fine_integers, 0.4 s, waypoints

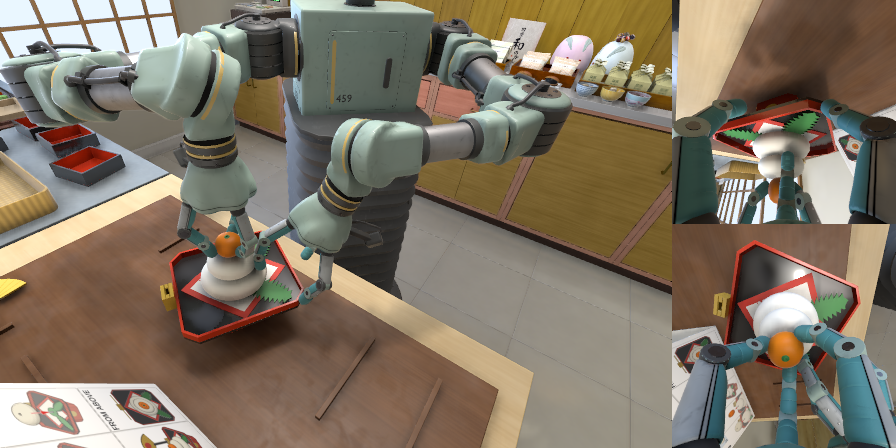R 434 -295 163, 1 -1 -100, -8 100 -1, 34, tips 0 -25 146, 31 3 145, -11 15 144. L 446 -206 110, -7 -44 -90, 93 30 -22, 89, tips 0 55 147, 48 -27 147, -44 -19 148. Base. Camera 825 -236 515, -75 20 -63, 22 97 5
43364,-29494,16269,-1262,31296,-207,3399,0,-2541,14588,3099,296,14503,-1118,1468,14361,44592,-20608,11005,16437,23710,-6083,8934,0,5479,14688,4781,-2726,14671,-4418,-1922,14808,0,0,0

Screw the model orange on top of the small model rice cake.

43264,-29457,15827,3196,31150,-42,1868,200,996,12520,-1783,-1077,11321,734,-1245,12372,44538,-20919,10840,16525,23970,-5602,9406,0,5490,14688,4801,-2751,14631,-4921,-2584,14666,-10,-3,-4
